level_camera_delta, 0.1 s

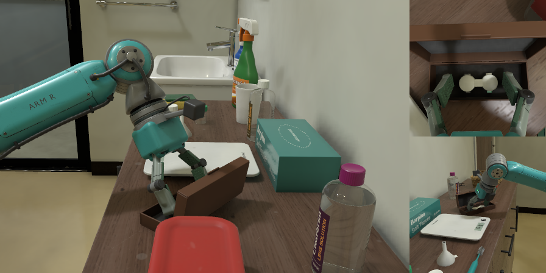R -15 304 563, 45 83 -33, -59 0 -81, 80. Camera 327, 1 33 94, 100 -3 0

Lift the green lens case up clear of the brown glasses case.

R500500500500500500477
